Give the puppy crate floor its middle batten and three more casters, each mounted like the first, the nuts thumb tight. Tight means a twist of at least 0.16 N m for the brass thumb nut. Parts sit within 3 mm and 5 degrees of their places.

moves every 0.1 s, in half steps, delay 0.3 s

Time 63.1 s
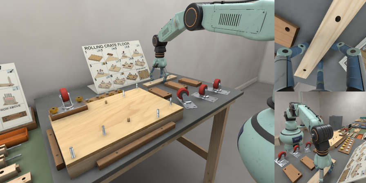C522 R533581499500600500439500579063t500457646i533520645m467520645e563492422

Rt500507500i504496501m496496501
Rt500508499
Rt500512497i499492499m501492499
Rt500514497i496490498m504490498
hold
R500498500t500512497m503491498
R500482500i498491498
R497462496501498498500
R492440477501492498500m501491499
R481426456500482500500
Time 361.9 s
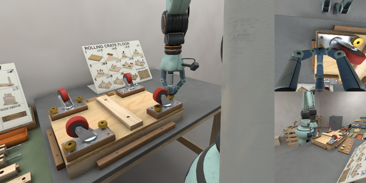C522 R531559390500600500400500503001t500489645i506502643m494502643e537422345

R497504501500618500500
R497504501500622500500
R496502503502622501500
R496502503502620501500
R498504504502620501500
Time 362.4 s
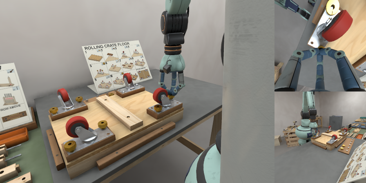C522 R531559390501600499459501591000t500489645i506502643m494502643e536423345

R497504505502620501500i496499498m503499498
R499502506502620501500
R500502504503620499500
R500504504501618498500
R500504504501620498500
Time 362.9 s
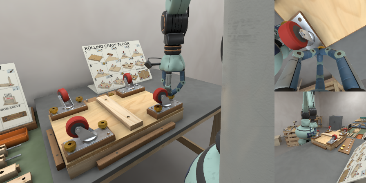C522 R531559389500600499565501576001t500489645i506502643m494502643e536423345

R503504504501620498500
R503504504503620499500
R504504502501620498500
R504504500500620500500i497499498
R504504500500620500500
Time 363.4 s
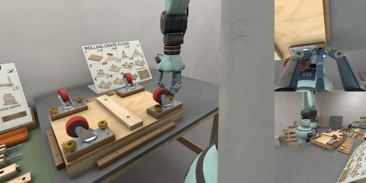C522 R530559390500600499599500486001t500488645i506502643m494502642e536423345

R503504499501614498500
R504504497499568497500
R502502496498524499500
hold
hold
